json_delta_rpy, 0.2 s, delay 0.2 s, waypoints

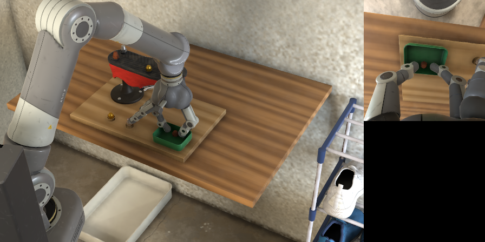R 502 -261 53, 0 0 -100, 29 96 0, 27, tips 0 -26 175, 30 125 157, 0 24 178, -30 124 158. Camera -824 -575 1211, 75 17 -64, 19 -98 -3

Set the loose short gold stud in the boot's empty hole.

{"arm": {"position": {"x": 0.6, "y": 3.0, "z": 24.7}, "grip": 0.19, "thumb": {"thumb_x": 0.0, "thumb_y": -0.1, "thumb_z": -0.1}, "index": {"index_x": 0.0, "index_y": -0.6, "index_z": 0.6}, "middle": {"middle_x": 0.0, "middle_y": 0.3, "middle_z": 0.0}, "ring": {"ring_x": 0.0, "ring_y": 0.4, "ring_z": -0.4}}}
